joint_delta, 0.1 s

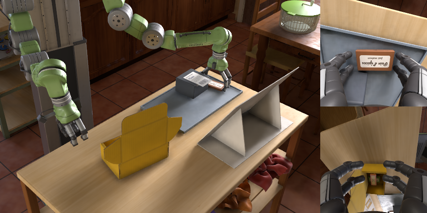R joints 8 10 59 51 72 -151 -120, 591 -226 192, 12 14 -98, -99 2 -12, 40, tips 19 -28 131, 18 28 131, -18 28 131, -18 -28 131. L joints 51 16 32 52 43 -123 -166, 399 588 24, 0 0 -100, 93 38 0, 101, tips 19 59 146, 18 -58 146, -18 -58 146, -18 59 147. Torso joints 744. Base. Camera 1579 -599 1068, -66 48 -59, 57 82 3

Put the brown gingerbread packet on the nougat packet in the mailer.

Ri500500500m500500500r500500500 L500500500500500500500478t500489500i500513500m500513500r500488500 B500500500
